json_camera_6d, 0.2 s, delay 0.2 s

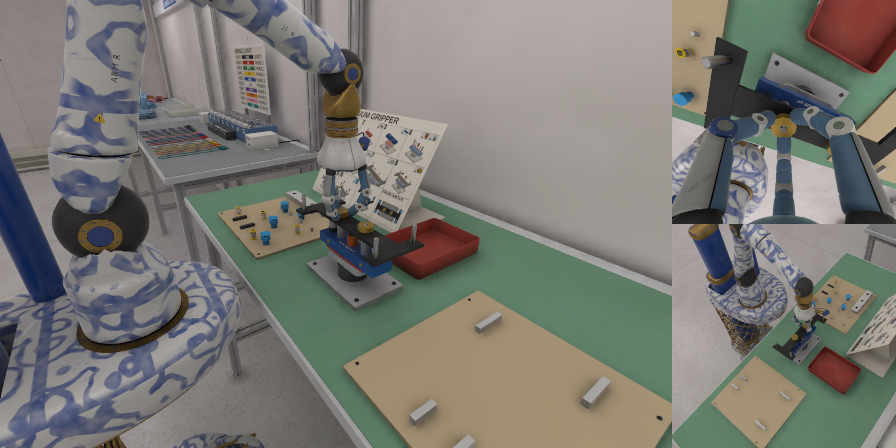R 11 -28 687, 1 90 44, 48 38 -79, 23, tips 0 -19 146, 18 6 146, -17 10 147. Base. Camera 1269, -1 -90 -44
{"arm": {"position": [0.011, -0.028, 0.687], "rotation": [0.879, -0.216, 0.425, 0.477, 0.384, -0.791], "gripper": 0.023, "thumb": [0.000, -0.019, 0.146], "index": [0.018, 0.006, 0.146], "middle": [-0.017, 0.010, 0.147]}, "base": [0.000, 0.000, 0.000]}

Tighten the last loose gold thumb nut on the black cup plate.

{"arm": {"position": [0.011, -0.029, 0.685], "rotation": [0.884, -0.213, 0.417, 0.468, 0.386, -0.795], "gripper": 0.028, "thumb": [0.000, -0.021, 0.147], "index": [0.020, 0.008, 0.146], "middle": [-0.021, 0.011, 0.147]}, "base": [0.000, 0.000, 0.000]}
